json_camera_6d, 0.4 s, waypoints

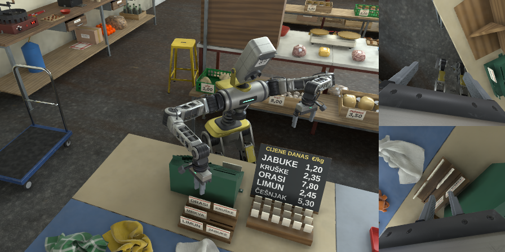R 45 283 1343, 0 86 52, -53 -44 72, 32. L 610 -21 1613, 0 81 59, -90 26 -35, 110. Base. Camera 1235, 0 -81 -59
{"right": {"position": [0.045, 0.283, 1.343], "rotation": [-0.847, 0.271, -0.457, -0.531, -0.440, 0.724], "gripper": 0.032}, "left": {"position": [0.610, -0.021, 1.613], "rotation": [0.439, 0.529, -0.727, -0.899, 0.261, -0.352], "gripper": 0.110}, "base": [0.000, 0.000, 0.000]}

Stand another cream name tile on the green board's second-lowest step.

{"right": {"position": [0.018, 0.385, 1.364], "rotation": [-0.980, -0.124, 0.154, 0.196, -0.508, 0.839], "gripper": 0.032}, "left": {"position": [0.610, -0.021, 1.613], "rotation": [0.439, 0.529, -0.726, -0.899, 0.261, -0.352], "gripper": 0.110}, "base": [0.000, 0.000, 0.000]}
